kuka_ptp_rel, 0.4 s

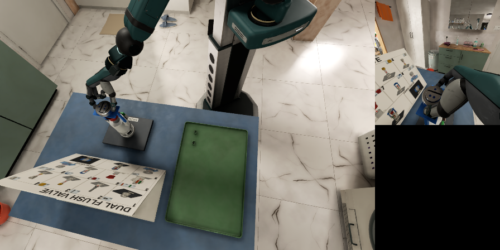R joints 85 40 93 -4 52, 159 -702 1084, 51 -35 -79, -56 -83 0, 35, tips 15 11 125, 15 78 126, 6 44 69. Torso joints 733. Base. Camera 562 -524 1582, -39 10 -91, 41 91 -7

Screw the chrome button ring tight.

PTP_REL {A1 -1.12, A2 3.87, A3 -15.12, A4 22.52, A5 -34.01}
GRIP(40.5)
SET_thumb({thumb_x -2.1, thumb_y -9.2, thumb_z 0.2})
SET_index({index_x -0.4, index_y 8.7, index_z 0.3})
